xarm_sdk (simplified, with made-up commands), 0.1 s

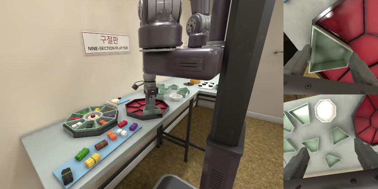R 285 -301 275, 0 0 -100, 0 100 0, 94. L 236 4 59, 0 0 -100, 79 -62 0, 80. Base. Camera -167 553 372, 61 -72 -33, -77 -63 -4
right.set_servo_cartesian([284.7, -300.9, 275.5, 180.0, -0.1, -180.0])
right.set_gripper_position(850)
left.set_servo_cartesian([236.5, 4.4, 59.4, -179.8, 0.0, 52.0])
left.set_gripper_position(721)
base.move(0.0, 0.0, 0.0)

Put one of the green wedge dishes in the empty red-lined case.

right.set_servo_cartesian([284.8, -301.1, 275.4, 180.0, -0.1, -180.0])
left.set_servo_cartesian([236.9, 4.3, 46.7, -180.0, 0.0, 52.0])
left.set_gripper_position(667)
base.move(0.0, 0.2, 0.0)
